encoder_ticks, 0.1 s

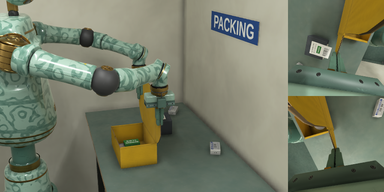R joints 76 28 -83 72 108 -100 -14, 542 -174 215, 1 4 -100, 100 -3 1, 2. L joints 81 28 -93 72 112 -92 -17, 539 172 211, 0 -5 -100, -100 -1 0, 2. Torso joints 452. Base. Camera 188 -1496 782, 21 93 -32, 97 -22 -2
2917,2365,1104,2872,3281,915,1891,2,2973,2366,995,2869,3326,997,1854,2,452,0,0,2048

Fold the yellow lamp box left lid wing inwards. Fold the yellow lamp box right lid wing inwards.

2914,2374,1097,2892,3274,925,1950,0,2974,2370,984,2888,3317,1004,1919,0,452,0,0,2048
